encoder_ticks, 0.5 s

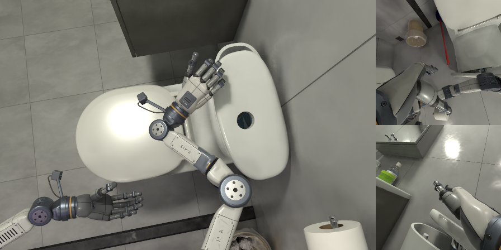R joints 82 38 -97 80 -17 -99 109, 629 -345 779, 62 -69 -38, 14 -38 91, 0, tips 64 95 80, 23 81 105, 5 84 111, -13 79 105, -32 69 91. L joints 64 56 -80 125 134 -29 137, 336 -56 737, 17 -92 35, 35 39 85, 96, tips 15 12 123, 21 -105 124, 4 -107 125, -13 -107 122, -28 -104 102. Torso joints 246. Camera 330 -210 1583, 18 -5 -98, -18 -98 2
2981,2485,948,2959,1854,927,3289,0,64,95,80,23,81,105,5,84,111,-13,79,105,-32,69,91,2774,2684,1141,3475,3574,1722,3612,96,15,12,123,21,-105,124,4,-107,125,-13,-107,122,-28,-104,102,246

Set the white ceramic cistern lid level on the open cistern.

2940,2357,938,2784,1805,847,3324,0,63,96,80,23,80,104,5,85,111,-13,78,105,-32,69,91,2727,2747,1193,3480,3632,1673,3547,96,15,12,123,21,-106,124,4,-107,126,-13,-107,122,-28,-104,102,246
